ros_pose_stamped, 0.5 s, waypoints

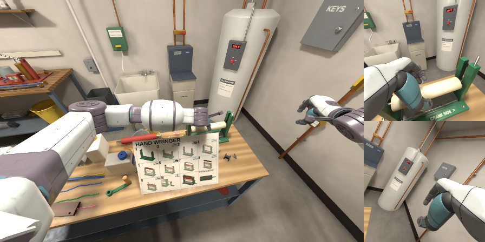R 654 -466 355, 45 -12 -88, 86 -23 47, 23, tips 22 28 153, 22 89 155, 9 54 92. L 723 -59 163, 18 -38 -91, -93 -37 -3, 59, tips 22 -18 153, 34 -98 155, 9 -98 155. Base. Camera 142 13 727, 71 12 -69, 16 -99 0
right_pose: {position: {x: 0.6539, y: -0.4661, z: 0.3547}, orientation: {x: 0.769, y: 0.593, z: 0.148, w: 0.190}}
right_gripper: {position: 0.0232}
right_thumb: {thumb_x: 0.0219, thumb_y: 0.0278, thumb_z: 0.1529}
right_index: {index_x: 0.0225, index_y: 0.0886, index_z: 0.1547}
right_middle: {middle_x: 0.0087, middle_y: 0.0542, middle_z: 0.0925}
left_pose: {position: {x: 0.7232, y: -0.0589, z: 0.1633}, orientation: {x: 0.806, y: -0.551, z: 0.186, w: 0.110}}
left_gripper: {position: 0.0588}
left_thumb: {thumb_x: 0.0219, thumb_y: -0.0185, thumb_z: 0.1530}
left_index: {index_x: 0.0336, index_y: -0.0976, index_z: 0.1547}
left_middle: {middle_x: 0.0090, middle_y: -0.0977, middle_z: 0.1548}
base: {forward: 0.0000, left: 0.0000, turn_left: 0.000}

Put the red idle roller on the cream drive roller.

right_pose: {position: {x: 0.6539, y: -0.4663, z: 0.3551}, orientation: {x: 0.769, y: 0.592, z: 0.148, w: 0.190}}
right_gripper: {position: 0.0236}
right_thumb: {thumb_x: 0.0217, thumb_y: 0.0280, thumb_z: 0.1529}
right_index: {index_x: 0.0227, index_y: 0.0884, index_z: 0.1547}
right_middle: {middle_x: 0.0087, middle_y: 0.0547, middle_z: 0.0922}
left_pose: {position: {x: 0.7186, y: -0.0487, z: 0.1943}, orientation: {x: 0.806, y: -0.551, z: 0.185, w: 0.110}}
left_gripper: {position: 0.0586}
left_thumb: {thumb_x: 0.0209, thumb_y: -0.0185, thumb_z: 0.1530}
left_index: {index_x: 0.0335, index_y: -0.0974, index_z: 0.1547}
left_middle: {middle_x: 0.0090, middle_y: -0.0976, middle_z: 0.1548}
base: {forward: -0.0001, left: 0.0002, turn_left: 0.000}
